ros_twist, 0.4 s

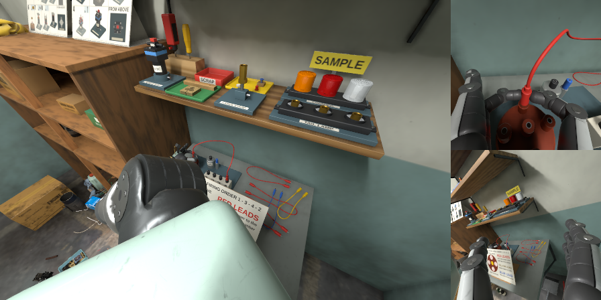R 408 -221 576, 51 86 -7, 80 -50 -34, 126, tips 0 -75 145, 23 74 147, 0 74 147, -23 74 147. L 269 781 121, 91 29 -28, 32 -95 6, 8, tips 0 13 127, 23 -84 143, 0 -12 130, -23 -89 140. Base. Head 61 43. Camera 92 73 810, 35 64 -68, 88 -48 0

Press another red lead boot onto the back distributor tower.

right_twist: {linear: {x: 0.000, y: 0.000, z: 0.000}, angular: {x: 0.00, y: 0.00, z: 0.00}}
right_gripper: {position: 0.126}
right_thumb: {thumb_x: 0.000, thumb_y: 0.000, thumb_z: 0.000}
right_index: {index_x: 0.000, index_y: 0.000, index_z: 0.000}
right_middle: {middle_x: 0.000, middle_y: 0.000, middle_z: 0.000}
right_ring: {ring_x: 0.000, ring_y: 0.000, ring_z: 0.000}
left_twist: {linear: {x: 0.004, y: 0.001, z: -0.003}, angular: {x: -0.02, y: 0.03, z: 0.02}}
left_gripper: {position: 0.000}
left_thumb: {thumb_x: 0.000, thumb_y: 0.000, thumb_z: 0.000}
left_index: {index_x: 0.000, index_y: 0.000, index_z: 0.000}
left_middle: {middle_x: 0.000, middle_y: 0.000, middle_z: 0.000}
left_ring: {ring_x: 0.000, ring_y: 0.000, ring_z: 0.000}
cmd_vel: {linear: {x: 0.000, y: 0.000}, angular: {z: 0.000}}
head: {pan: 0.00, tilt: 0.00}
